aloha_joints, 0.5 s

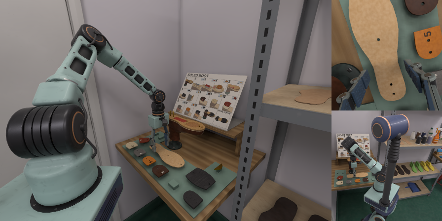R joints -16 52 -46 108 53 44 75, 477 -158 840, 0 -1 -100, -71 71 -1, 76. Torso joints 375. Base. Camera -234 -275 1284, 94 11 -32, 10 -99 -4
[-0.279, 0.903, -0.802, 1.882, 0.925, 0.773, 1.310, 0.55, 0.375, 0.000, 0.000, 0.000]

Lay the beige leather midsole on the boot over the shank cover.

[-0.257, 0.933, -0.771, 1.877, 0.953, 0.744, 1.293, 0.55, 0.375, 0.000, 0.000, 0.000]
